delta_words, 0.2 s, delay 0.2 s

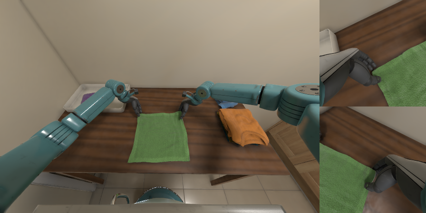R 128 521 389, -34 84 -43, 0 45 89, 32, tips 15 24 124, 21 70 125, 4 70 125. L -128 521 407, 34 84 -43, 1 -46 -89, 32, tips 15 -23 125, 21 -70 126, 4 -70 125. Base. Head 0 49. Camera 1352, 0 75 66, 100 0 0

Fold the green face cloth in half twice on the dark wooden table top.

R up 11 away 16 tipaway 11 open 2t500500500i500500500m500501500 L up 12 away 16 tipaway 11 open 1t500501500i500500500m500500500 B500500500 E501500
